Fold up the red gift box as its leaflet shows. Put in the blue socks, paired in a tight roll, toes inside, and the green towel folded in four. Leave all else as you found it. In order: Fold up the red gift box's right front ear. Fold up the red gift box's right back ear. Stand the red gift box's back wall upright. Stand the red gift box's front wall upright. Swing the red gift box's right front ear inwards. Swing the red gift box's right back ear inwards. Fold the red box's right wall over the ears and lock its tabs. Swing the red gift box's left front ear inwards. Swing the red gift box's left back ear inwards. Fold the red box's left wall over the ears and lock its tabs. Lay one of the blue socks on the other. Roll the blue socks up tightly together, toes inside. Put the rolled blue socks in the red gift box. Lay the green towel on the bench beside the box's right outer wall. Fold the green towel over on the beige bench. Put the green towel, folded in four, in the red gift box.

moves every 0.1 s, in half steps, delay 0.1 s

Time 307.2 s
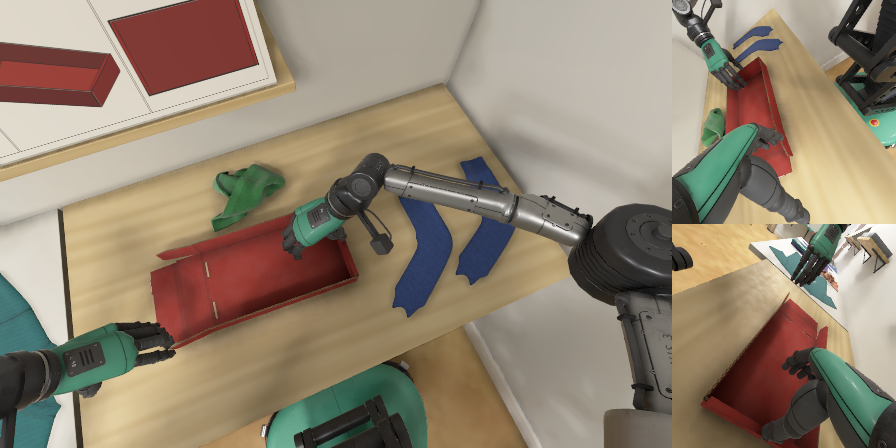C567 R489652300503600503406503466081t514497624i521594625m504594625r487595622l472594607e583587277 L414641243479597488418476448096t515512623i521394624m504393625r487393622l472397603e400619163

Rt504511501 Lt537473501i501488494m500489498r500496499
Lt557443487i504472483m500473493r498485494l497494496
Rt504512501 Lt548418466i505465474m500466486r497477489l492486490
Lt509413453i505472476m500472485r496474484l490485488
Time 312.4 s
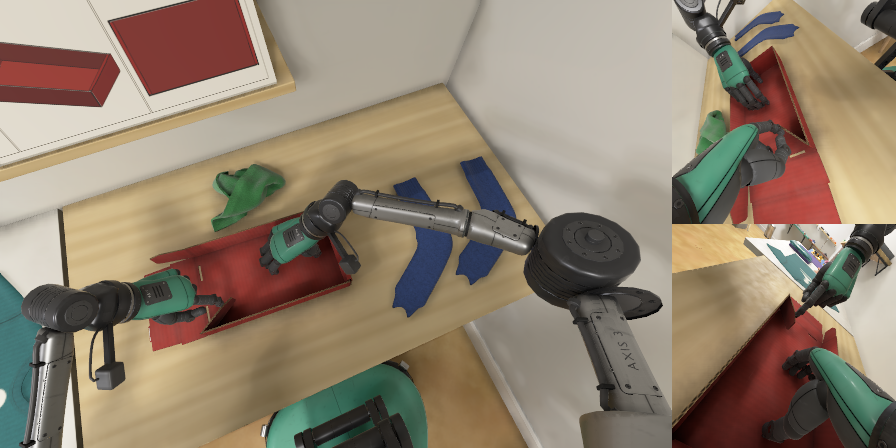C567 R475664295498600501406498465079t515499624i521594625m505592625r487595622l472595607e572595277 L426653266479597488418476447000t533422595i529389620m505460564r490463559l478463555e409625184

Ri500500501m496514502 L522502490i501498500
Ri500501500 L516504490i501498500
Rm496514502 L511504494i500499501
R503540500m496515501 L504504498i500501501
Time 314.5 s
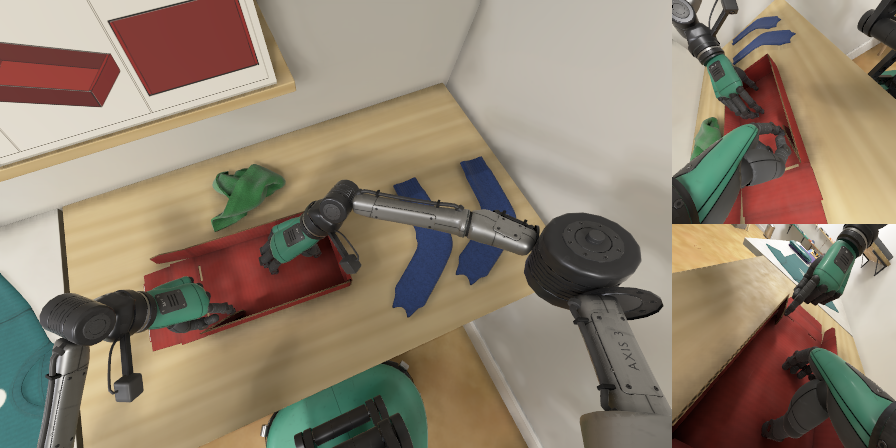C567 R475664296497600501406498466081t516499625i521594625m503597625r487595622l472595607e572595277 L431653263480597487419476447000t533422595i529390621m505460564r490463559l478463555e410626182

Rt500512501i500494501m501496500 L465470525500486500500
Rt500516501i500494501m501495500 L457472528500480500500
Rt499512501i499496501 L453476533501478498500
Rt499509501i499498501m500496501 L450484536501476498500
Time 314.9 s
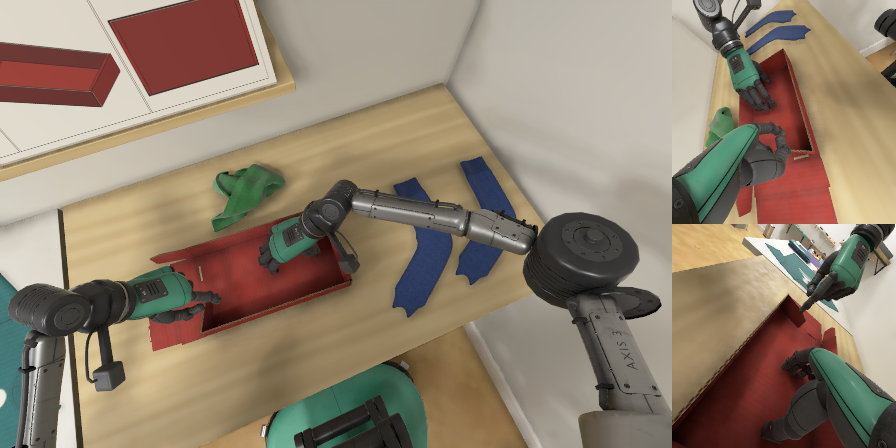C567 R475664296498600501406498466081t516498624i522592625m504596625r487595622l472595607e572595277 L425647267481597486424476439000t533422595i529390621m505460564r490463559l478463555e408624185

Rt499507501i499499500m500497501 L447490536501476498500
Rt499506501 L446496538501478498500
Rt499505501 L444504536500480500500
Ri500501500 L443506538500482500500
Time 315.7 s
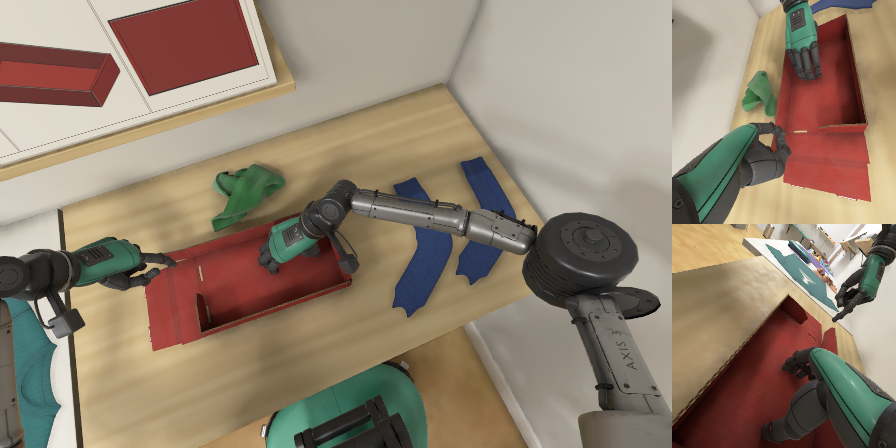C567 R475664296498600500406498466081t516498624i521592625m504595624r487595622l472595607e572595277 L404645280488598482445479419000t533422595i529390621m505460564r490463559l478463555e407618194

Rt499503501i500502500 L458516554502484501500
L469524550500488500500
L481534537
L489542522500496503500
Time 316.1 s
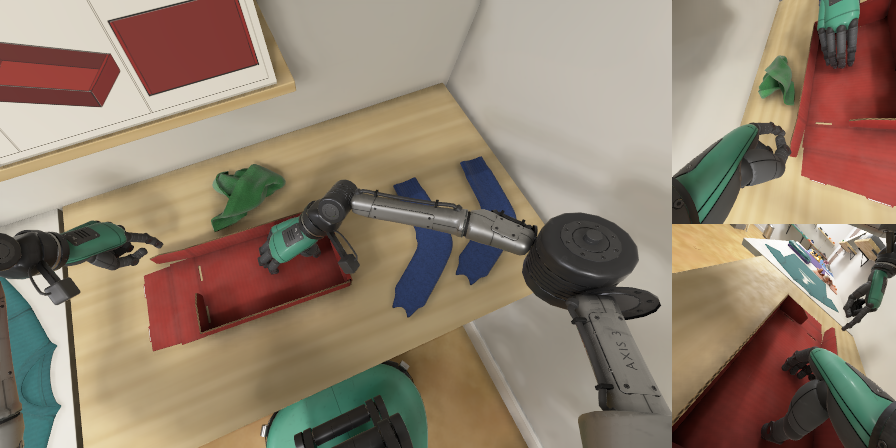C567 R475664296498600500406498466081t516497624i521592625m504595625r487595622l472595607e572595277 L396647289491598482454479414000t533422595i529390621m505460564r490463559l478463555e409614201

L495540512
L498532499500500500500
L496516486
L495504475
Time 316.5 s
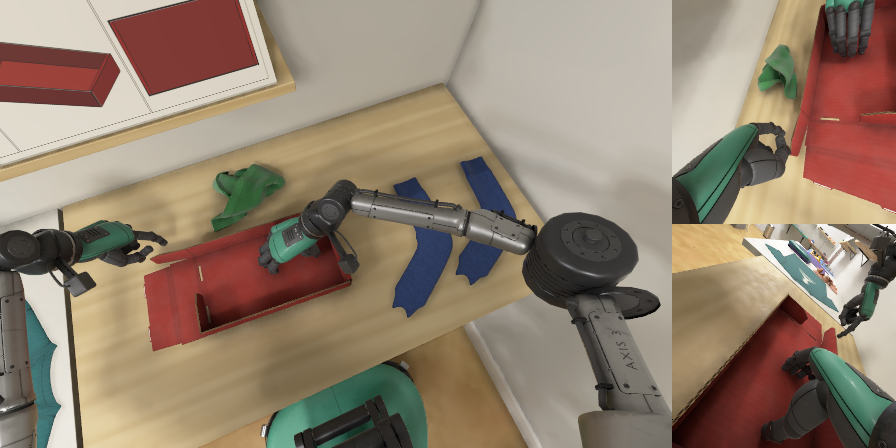C567 R475664296498600500406498466081t516497624i521592625m504595625r487595622l472595607e572595277 L395654291490598481455479413000t533422595i529390621m505460564r490463559l478463555e410615203

L499502470
L504502469
L508504470
L514504472
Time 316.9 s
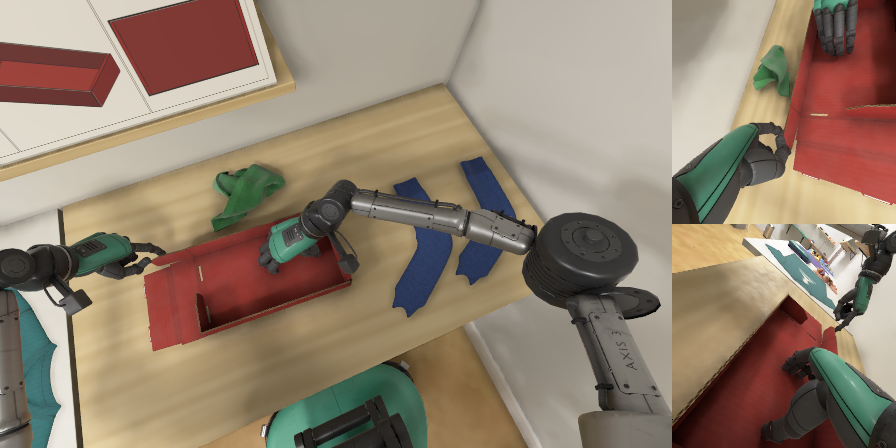C567 R475664296498600500406498466081t516497624i521592625m504595625r487595622l472595607e572595277 L395654285490598482455480413000t533422595i529390621m505460564r490463559l478463555e408618196

L518504473
L523504477
L526504480
L527504484
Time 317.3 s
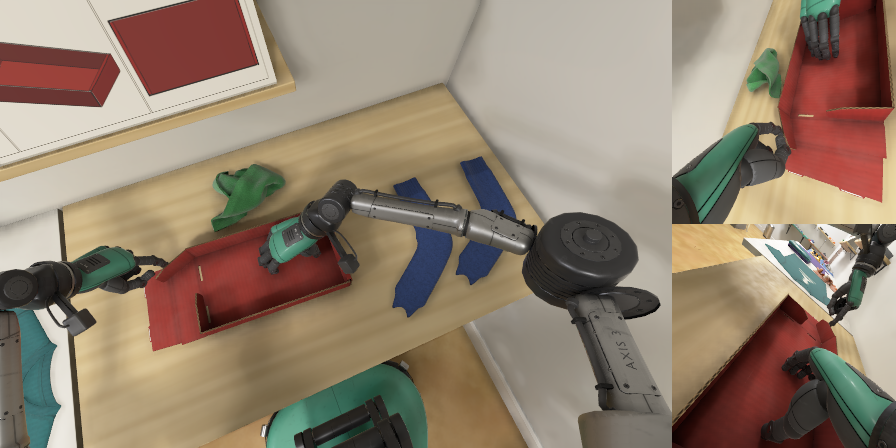C567 R475664296498600500406498466081t516497624i521592625m504595625r487595622l472595607e572595277 L399654279490598482455479413000t533422595i528390621m505460564r490463559l478463555e407621189

L532504488
L533504492
L534502498
L534502503
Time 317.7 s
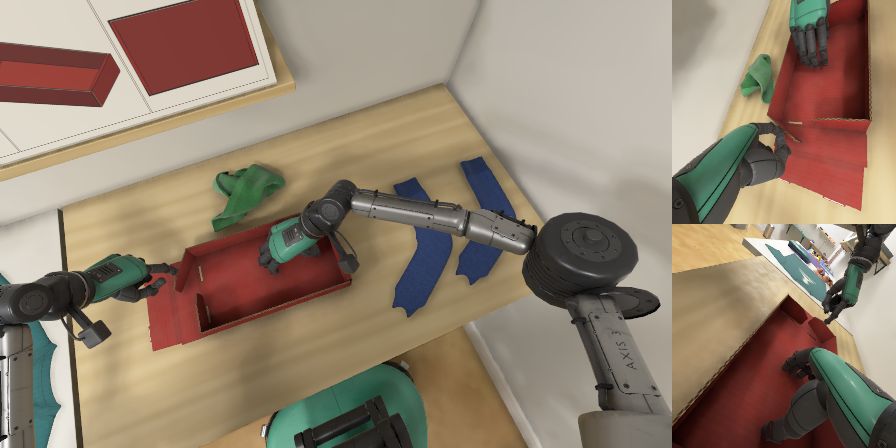C567 R475664296498600500406498466081t516497624i521592625m504595625r487595622l472595607e572595277 L405654275490598482455479413000t533422595i528390621m505460564r490463559l478463555e408623185

L535502509i501500500
L535502515
L532502518
L530502524i501499500
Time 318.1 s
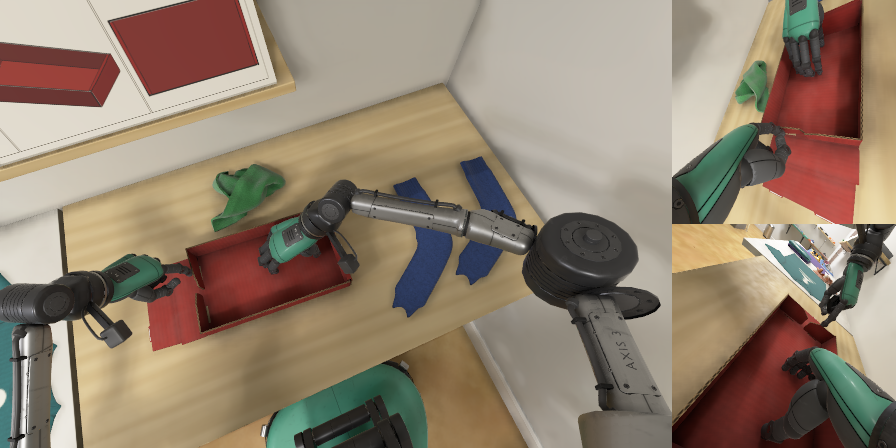C567 R475664296498600500406498466081t516497624i521592625m504595625r487595622l472595607e572595277 L413654276490598482455479413000t533422595i528391622m505460564r490463559l478463555e409625186

L526502528
L522502530i501498500
L518502531
L514504533i501498499
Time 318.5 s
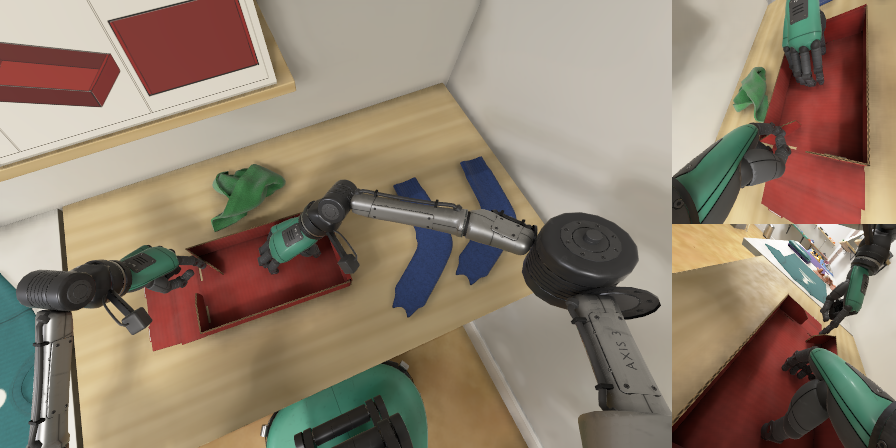C567 R475664296498600500406498466081t516497624i521592625m504595625r487595622l472595607e572595277 L418654280490598481455479413000t533422595i529391622m505460564r490463559l478463555e412625190

L509504532i500498499
L506502527i500497499
L503502521i500498499
L501502517i500500499
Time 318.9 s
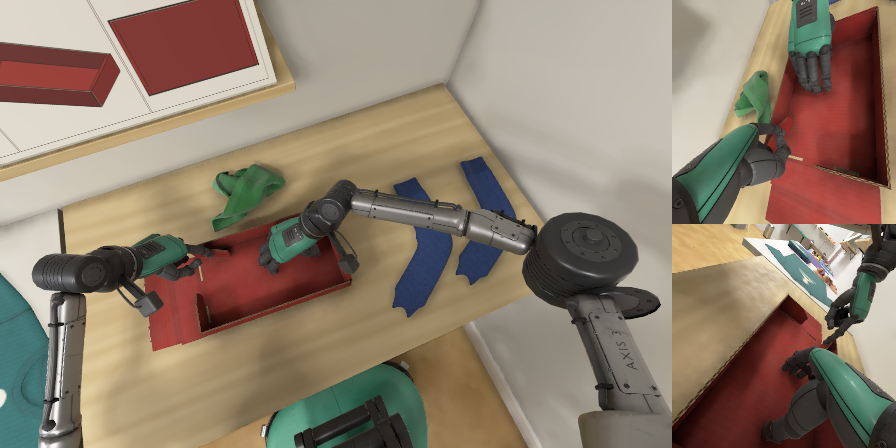C567 R475664296498600500406498466081t516497624i521592625m504595625r487595622l472595607e572595277 L421654286490598481455479413000t533422595i530389621m505460564r490463559l478463555e414624195

hold
L498504506i499499499
Li499499500
hold
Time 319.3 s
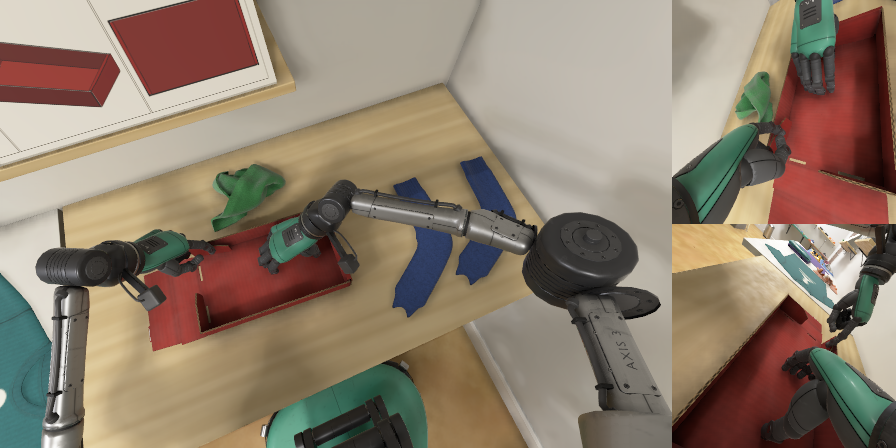C567 R475664296498600500406498466081t516497624i521592625m504595625r487595622l472595607e572595277 L421654287490598481455479413000t533422595i529390621m505460564r490463559l478463555e414624197

hold
L495490493500504500500i499501500
L492476479500508500500
L480470472501516498500
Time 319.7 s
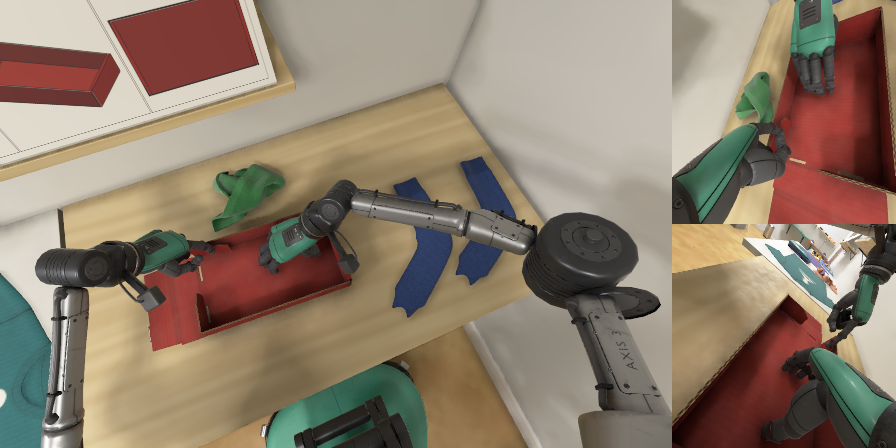C567 R475664296498600500406498466081t516497624i521592625m504595625r487595622l472595607e572595277 L421653287490598482454479414000t533422595i529390621m505460564r490463559l478463555e414624196

L471474472503522497500
L459480474505526494500
L453488478507526492500i501500500
L453494480507528492500
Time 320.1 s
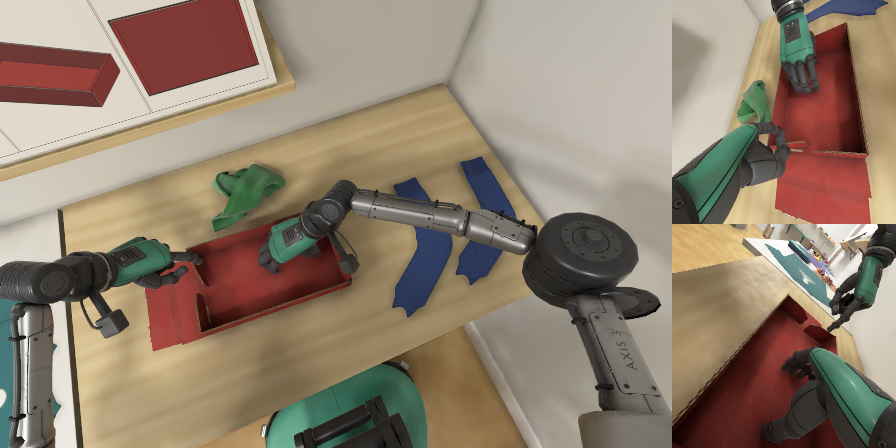C567 R475664296498600500406498466081t516497624i521592625m504595625r487595622l472595607e572595277 L416647280489598486442482420000t533422595i528390621m505460564r490463559l478463555e410622191

L459500483505528491500
L468504485505528491500
L474506488506526490500
L477510490505526488500
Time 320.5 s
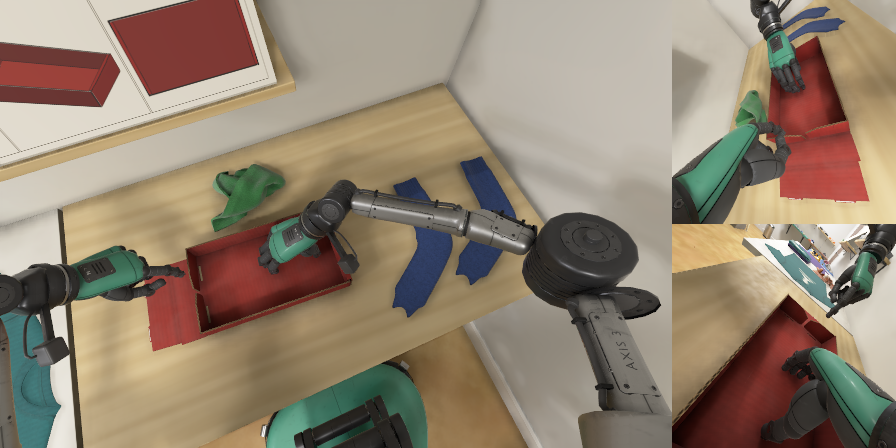C567 R475664296498600500406498466081t516497624i521592625m504595625r487595622l472595607e572595277 L408646276492599493427490432000t533422595i529390621m505460564r490463559l478463555e406620188

L477514490505526488500
L481520491505526488500
L483524493505526488500
L487526494505528488500
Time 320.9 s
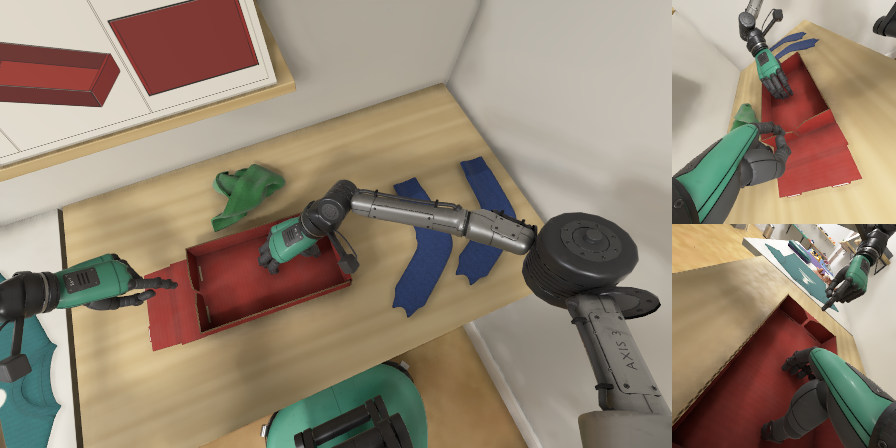C567 R475664296498600500406498466081t516497624i521592625m504595625r487595622l472595607e572595277 L404648273499600499415499447000t533422595i529390621m505460564r490463559l478463555e406620188

L488528495506526490500
L493526496505522491500
L496520502502514494500
Ri500502500 L497512503500508497500
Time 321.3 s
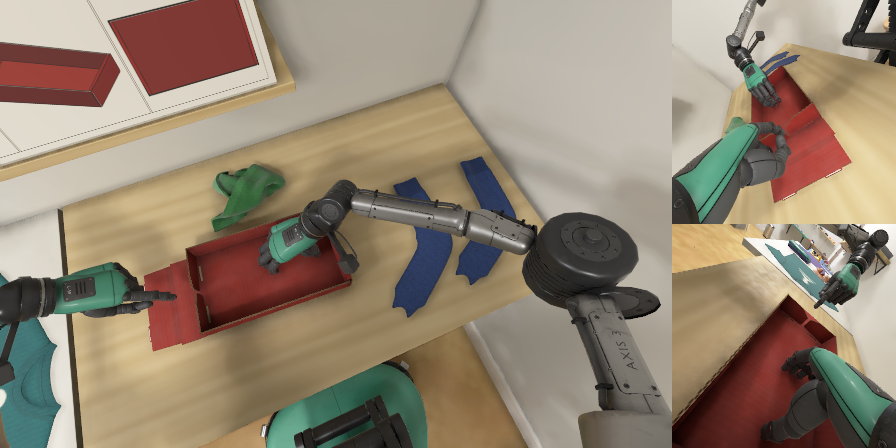C567 R475664296498600500406498466081t516497624i521592625m504595625r487595622l472595607e572595277 L402653271507600503407507463000t533422595i529390621m505460564r490463559l478463555e406619190

hold
L499504504
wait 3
L499502504
hold
hold
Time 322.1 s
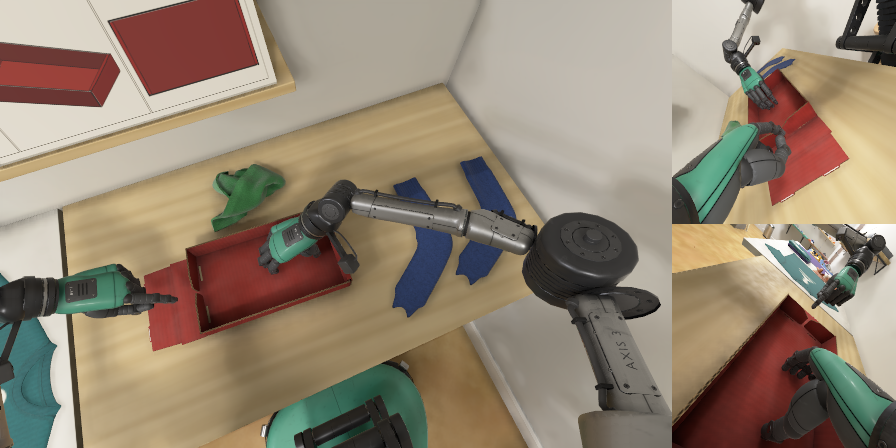C567 R475664296498600500406498466081t516497624i521592625m504595625r487595622l472595607e572595277 L402654271508600503406509466000t533422595i529390621m505460564r490463559l478463555e406619191

L499504504
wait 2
Lt500501502i499500501
Lt499515515i496501501m501500501
Lt494544530i491503502m501499505r500499501l500500501
Lt487570528i491504502m501499506r500499503l500499503
Lt487567515i492503502m500497507r500498506l501499503
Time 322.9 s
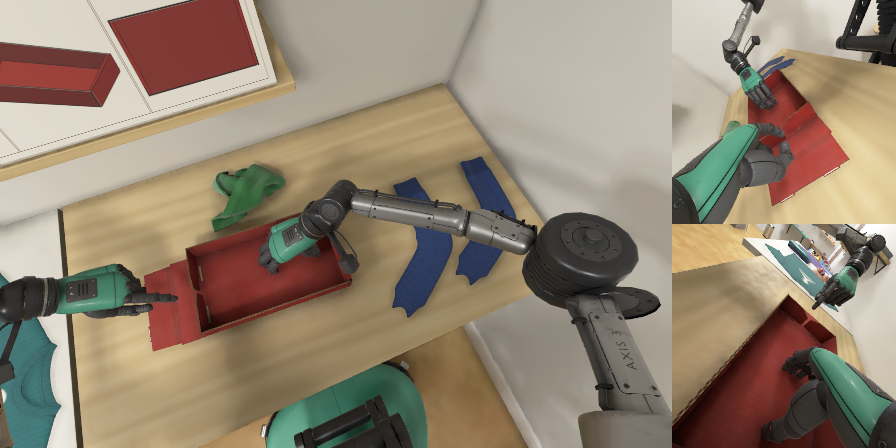C567 R475664296498600500406498466081t516497624i521592625m504595625r487595622l472595607e572595277 L403654271508600503406509466000t532438611i525391622m506460566r490462559l478463555e406619190

Lt488549500i494502501m500498505l501500502
Lt493526495m500498504l501500502
hold
Lr500499501
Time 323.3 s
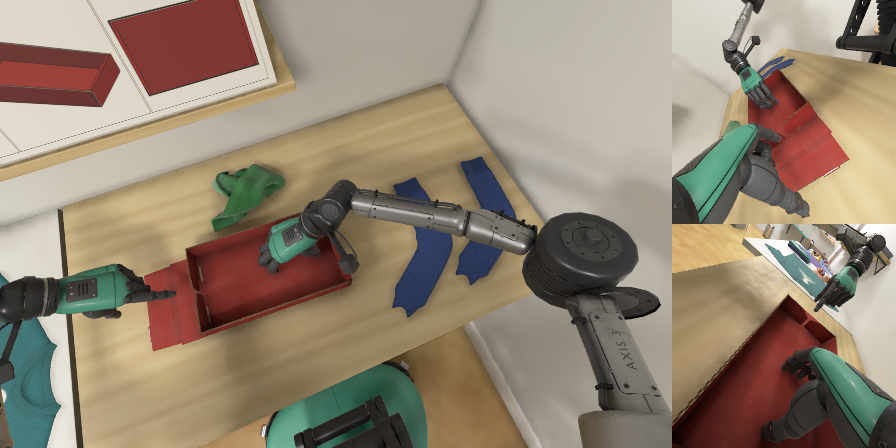C567 R475664296498600500406498466081t516497624i521592625m504595625r487595622l472595607e572595277 L403654271508600503406509466067t517508624i515394624m506457573r490461565l479462558e406619190

L499504504t500492501i500505501l500499501
L499508504t500485501i500510501
L497512503t500485499i500512501
L496516502t500488493i500509499
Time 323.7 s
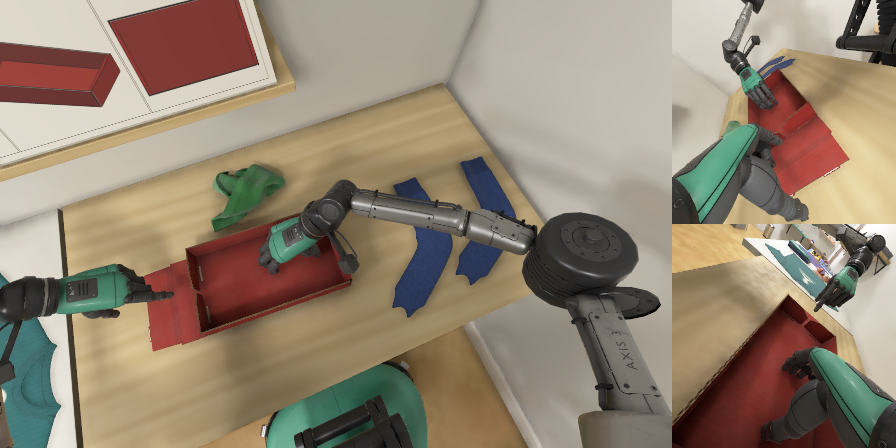C567 R475664296498600500406498466081t516497624i521592625m504595625r487595622l472595607e572595277 L403654271508600503406509466060t516504624i515401626m506457574r490460566l479461559e406619190

L495518503t500488485i500510490
L496520505t500490485i500512484
L497518503t501490489i501511484
L496518502t500495495i501509491
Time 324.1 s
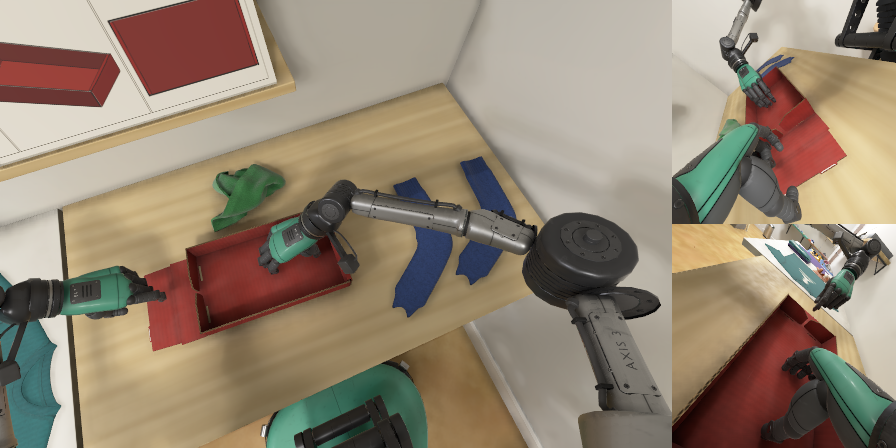C567 R475664296498600500406498466081t516497624i521592625m504595625r487595622l472595607e572595277 L402657271508600503406509466034t516487611i515418617m506457574r490460566l479461560e407619190

L496518502i501503497
L496518505t500497500i500504500
L496518505t501496499i501504499m500500499l500500499
L496518505t500499500i500502500m500499500l501500500
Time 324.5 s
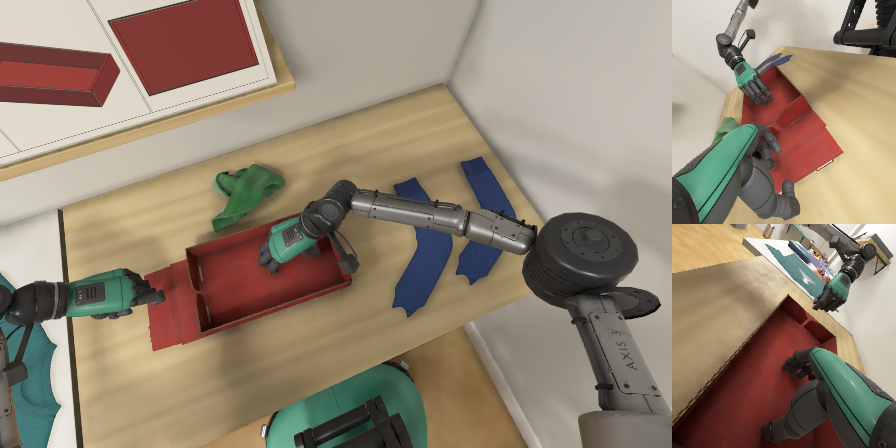C567 R475664296498600500406498466081t516497624i521592625m504595625r487595622l472595607e572595277 L402660271508600503406509466025t516481606i516426608m506457574r490460566l479461560e407620190

L497518503t500497499i500504498m500500499
L496518502t500492498i501509497m500500497r500500497l500499498
L496518502t500501500i500501500m500501500r500501500l500499500
L496518505t500503501i499496502m500500501r500500501l500500501
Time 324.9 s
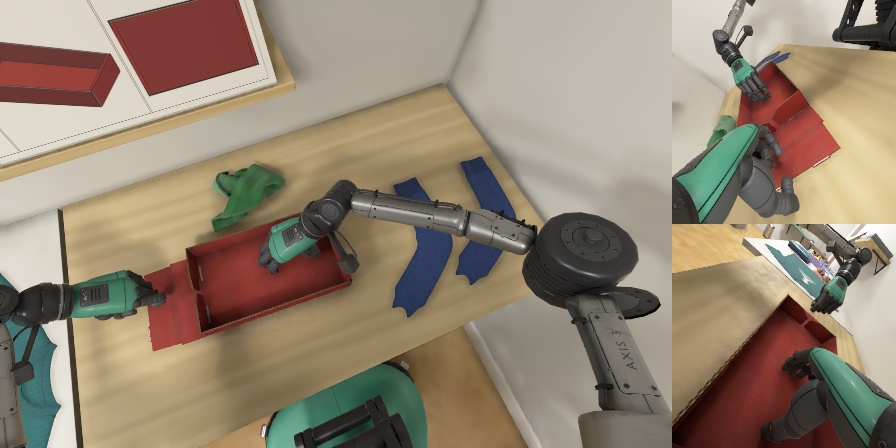C567 R475664296498600500406498466081t516497624i521592625m504595625r487595622l472595607e572595277 L401663270508600503406509466017t516476605i517432606m506456573r490460565l479461559e408620190

L496516505m500500502
L497512503
L497510503i500499500
hold
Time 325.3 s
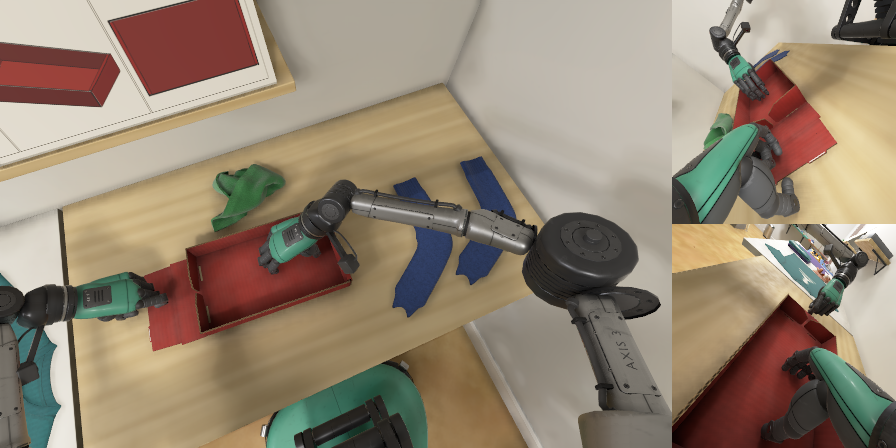C567 R475664296498600500406498466081t516497624i521592625m504595625r487595622l472595607e572595277 L401666270508600503406509466022t516479606i517428608m506457574r490460566l479461560e408621191

hold
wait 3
L499506504
L499510504
L499514504
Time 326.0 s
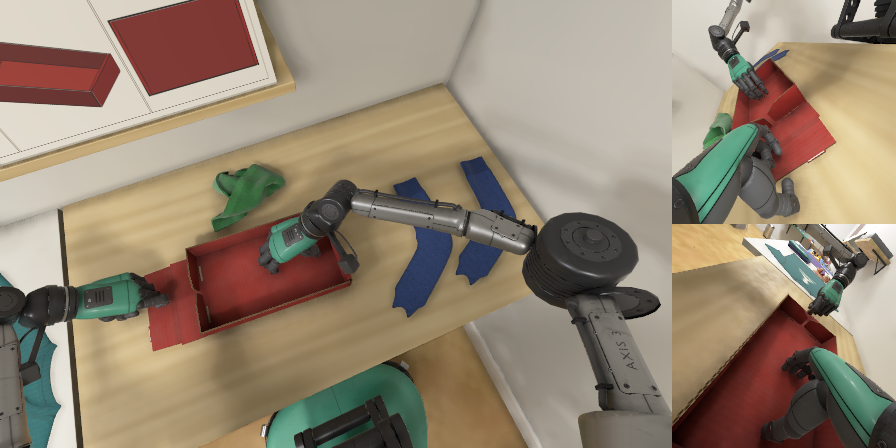C567 R475664296498600500406498466081t516497624i521592625m504595625r487595622l472595607e572595277 L401667270508600503406509466022t516479606i517428608m506457574r490460566l479461560e408621191

L499514504
L499514504
L499512504
hold
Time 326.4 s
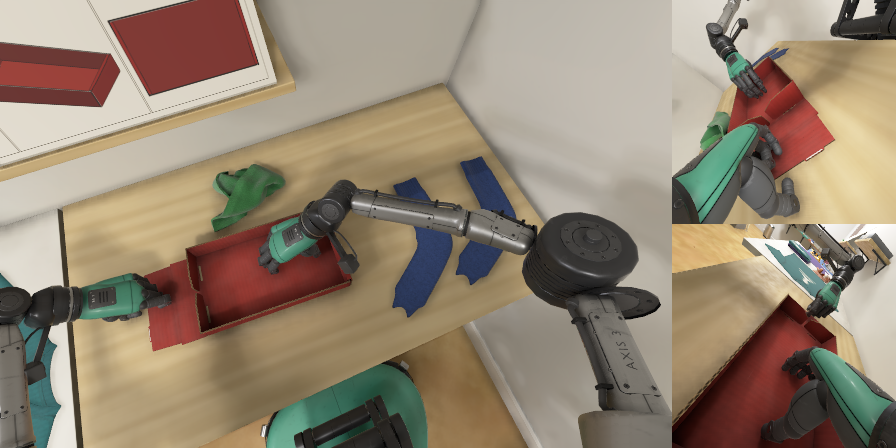C567 R475664296498600500406498466081t516497624i521592625m504595625r487595622l472595607e572595277 L401669271508600503406509466022t516479606i517428608m506457574r490460566l479461560e409621191

hold
hold
L505506507
L510506506
L515506508t501499500
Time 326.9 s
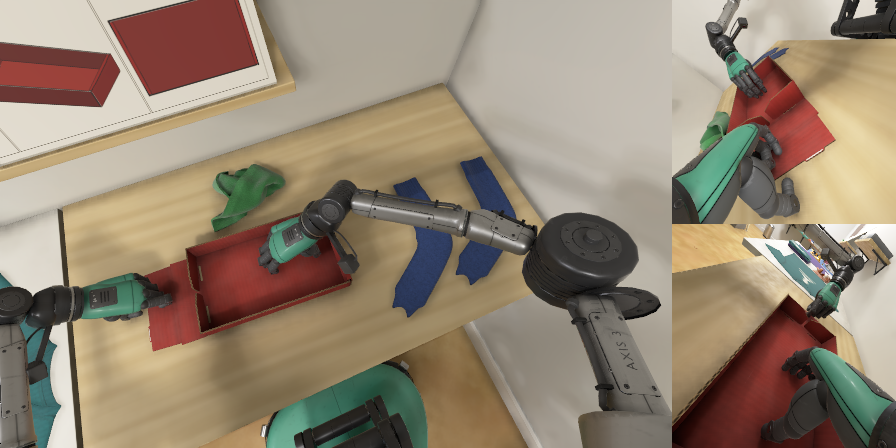C567 R475664296498600501406498466081t516497624i521592625m504595625r487595622l472595607e572595277 L401669271508600503406509466022t516479606i517428608m506457574r490460566l479461560e409621191

L512506508
L512506508i500499500
L509506508t500500501
L508504507
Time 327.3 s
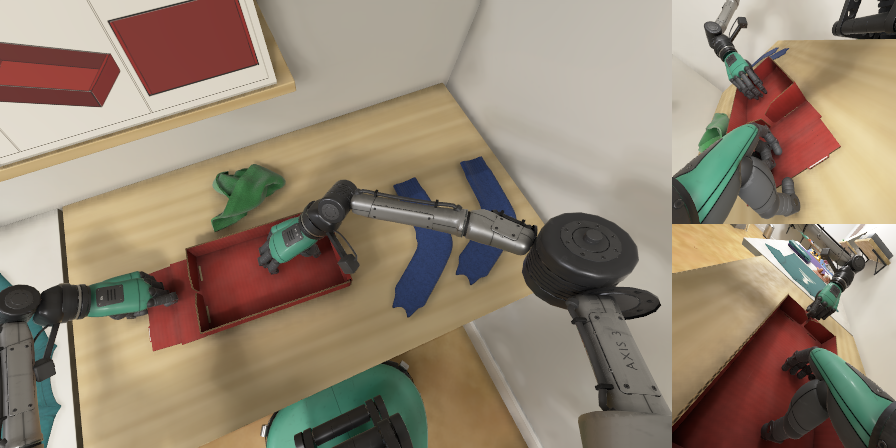C567 R475664296498600500406498466081t516497624i521592625m504595625r487595622l472595607e572595277 L404669272508600503406508466022t517479606i517428607m506457574r490460566l479461560e409622191

L508504507
L506502505
L506496505t500498499
L506492505
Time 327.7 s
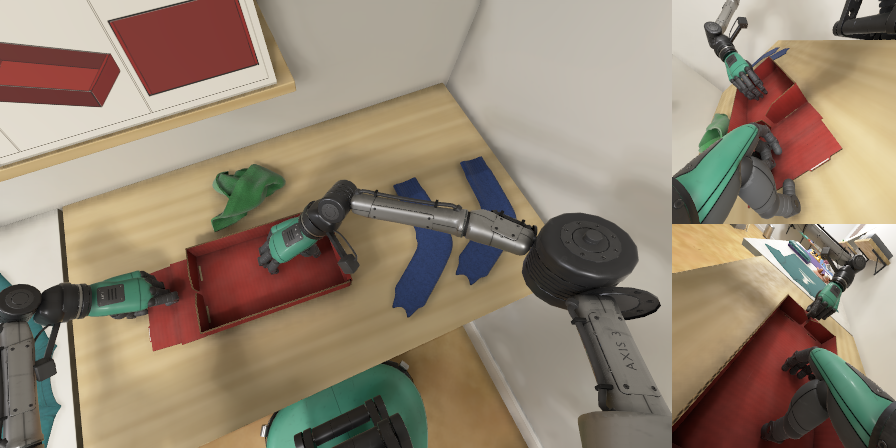C567 R475664296497600500406498466081t516497624i521591625m504595625r487595622l472595607e572595277 L404668272508600503406508466024t517481608i517427607m506457574r490460566l479461560e410622191

L505488507t500497498
L506488505t500496498
L508486507t500495498
L509488508
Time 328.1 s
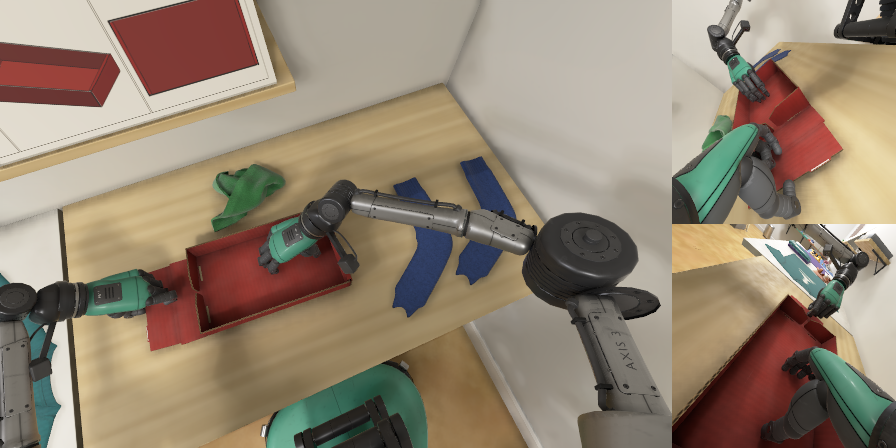C567 R475664296497600500406498466081t516497624i521591625m504595625r487595622l472595607e572595277 L405666272508600503406508466025t517482608i517427607m506457574r490460566l479461560e409622191

L511486509t500494497
L512488508t500493497
L512490508
L512496508t500492497
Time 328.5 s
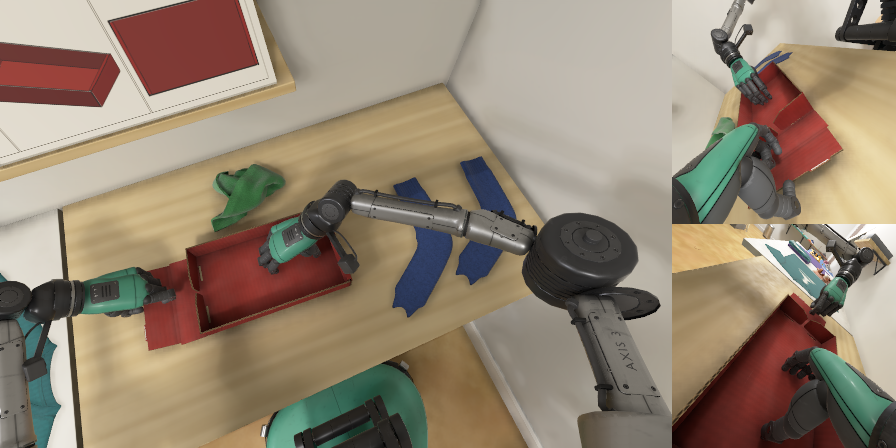C567 R474664296497600500406498466081t516497624i521591625m504594625r487595622l472595607e572595277 L405663272508600503406508466025t517482607i517427607m506457574r490460566l479461560e409622191

hold
Lt500491496
hold
hold
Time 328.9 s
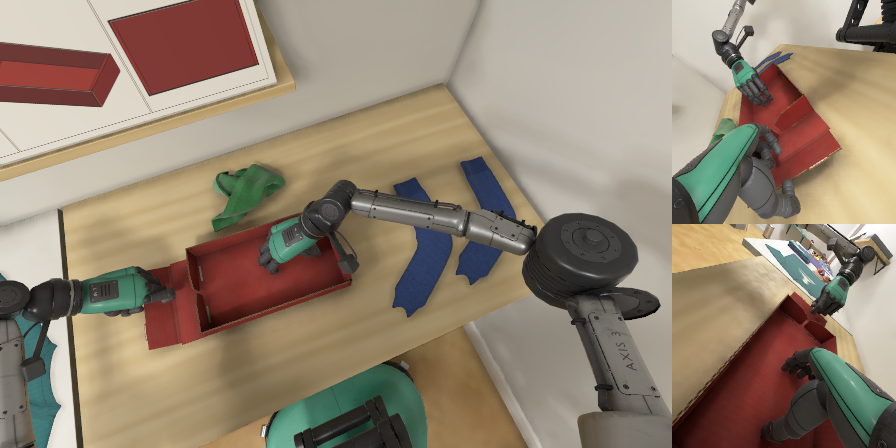C567 R474664296497600500406498466081t516497624i521591625m504594625r487595622l472595607e572595277 L406662272508600503406508466023t517479606i517427607m506457574r490460566l479461560e409622190

Lt500493498
L509506508
hold
L511504509t500494499
L515496510
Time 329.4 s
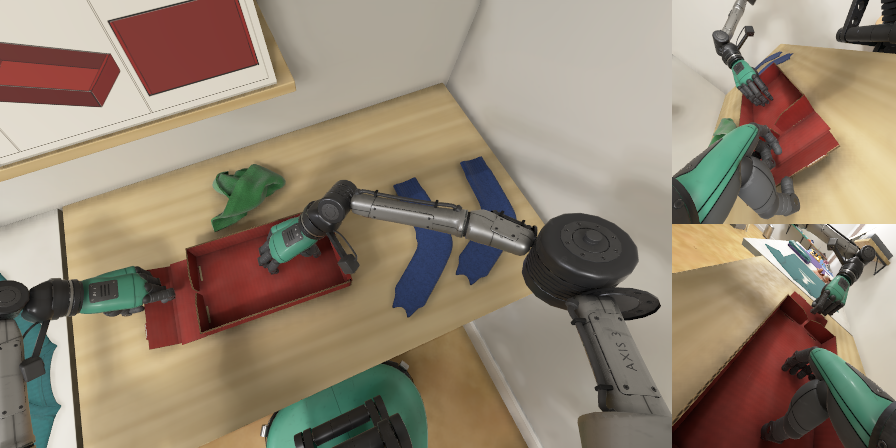C567 R475664296497600500406498466081t516497624i521591625m504594625r487595622l472595607e572595277 L406662272508600503406508466021t517478605i517427607m506457574r490460566l479461560e409622191

L519488511t500494500
L524478513
L528472514
L529468515t500498500
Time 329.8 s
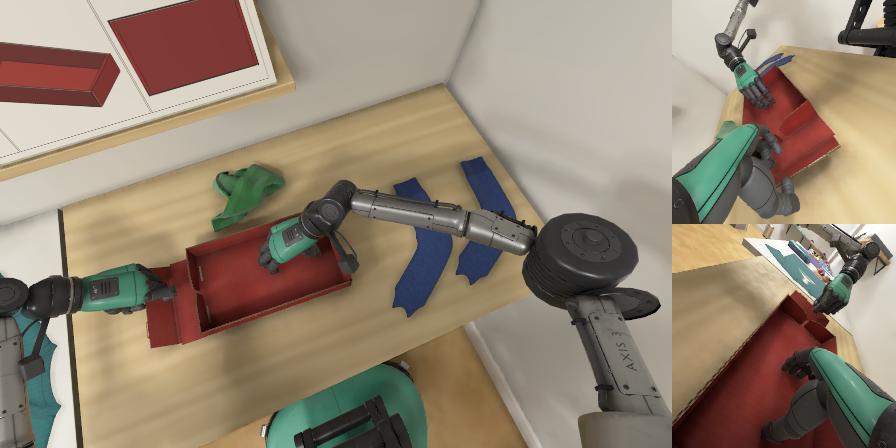C567 R475664296497600500406498466081t515497624i521591625m504594625r487595622l472595607e572595277 L408659273508600503406508466020t517476605i517427607m506457574r490460566l479461560e409622191

Rt500504500 L531464516t500504501
Ri500501500 L535466517t500505501
L540470519t500504501
L544478520
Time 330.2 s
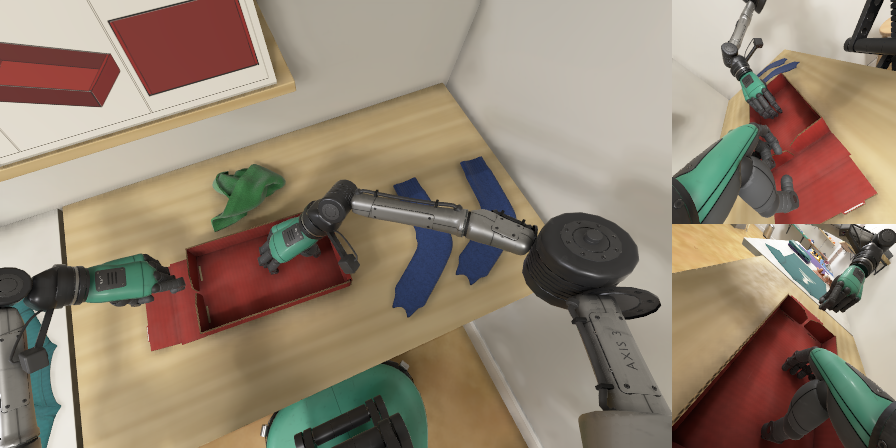C567 R475664296497600500406498466081t516498624i521592625m504595625r487595622l472595607e572595277 L415651276508600503406508466020t517476606i517427607m506457574r490460566l479461560e410622192

L545482521
Rt499503501 L547488522t500501500
Ri500502500 L547494522
L545500521
